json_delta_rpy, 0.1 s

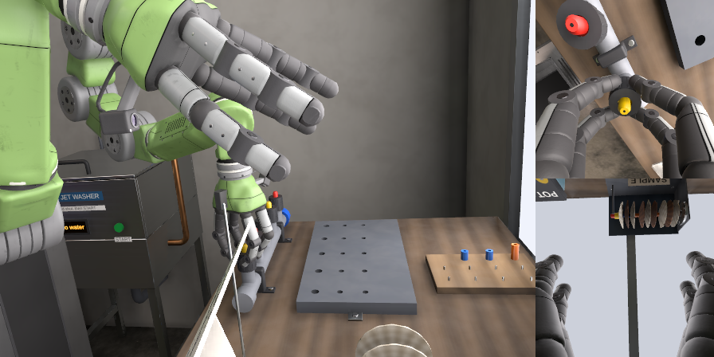R 567 -362 367, 82 0 -57, 0 100 0, 126, tips 18 -74 147, 18 74 147, -18 74 147, -18 -74 147. L 390 26 73, 0 0 -100, 89 -46 0, 7, tips 19 11 145, 18 -12 145, -18 -11 145, -18 11 145. Base. Camera 612 -675 409, -22 94 -26, 97 20 -10

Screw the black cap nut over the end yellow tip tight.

{"left": {"position": {"x": -0.3, "y": 0.1, "z": 0.6}, "rotation": {"roll": 0.0, "pitch": 0.1, "yaw": -12.3}, "grip": 0.00, "ring": {"ring_x": 0.0, "ring_y": 1.2, "ring_z": 0.5}}}
